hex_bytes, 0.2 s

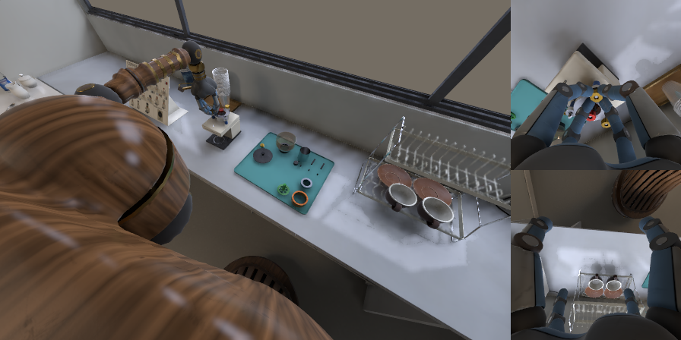R 574 352 -71, 0 100 0, -30 0 95, 195, tips 0 -110 179, 109 0 179, 0 109 179, -109 0 179. L -244 587 814, 8 100 0, -84 7 53, 18, tips 0 19 178, 17 -3 178, -3 -19 179, -20 2 178. Base. Camera 1655, 0 82 57, 100 0 0

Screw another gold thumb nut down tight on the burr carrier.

8008008008008008000008008008008008008008008008008008008008028048008037FCB36FBA80080080081280B80980F8017FF8057F3803800800800
